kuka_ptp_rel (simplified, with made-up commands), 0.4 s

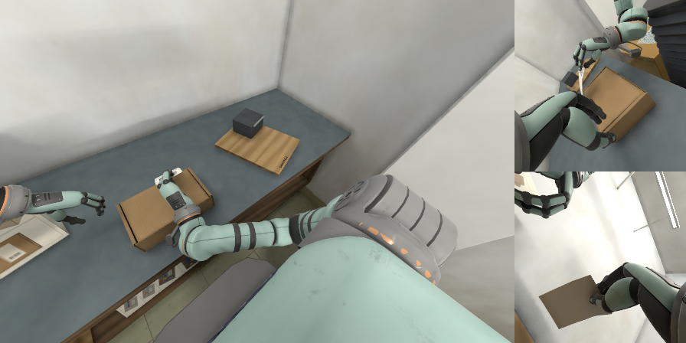R joints 17 15 -52 112 74 79 -137, 466 -75 178, 90 -29 -32, 37 15 92, 0, tips 14 36 104, 18 44 106, 3 43 104. L joints 52 40 -30 90 117 -101 -15, 498 127 151, 0 0 -100, 0 100 0, 25, tips 13 -20 105, 17 -58 105, 4 -58 105. Torso joints 270. Base. Camera 102 -52 591, 43 -45 -79, -66 -75 7

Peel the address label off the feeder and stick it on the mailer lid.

R: PTP_REL {A1 0.63, A2 -7.27, A3 -2.61, A4 -8.12, A5 -6.74, A6 2.68, A7 0.74}
R: SET_index({index_x -0.2, index_y -2.8, index_z -1.4})
L: PTP_REL {A1 0.04, A2 0.00, A3 -0.02, A4 0.03, A5 0.01, A6 -0.02, A7 0.07}
L: GRIP(25.3)
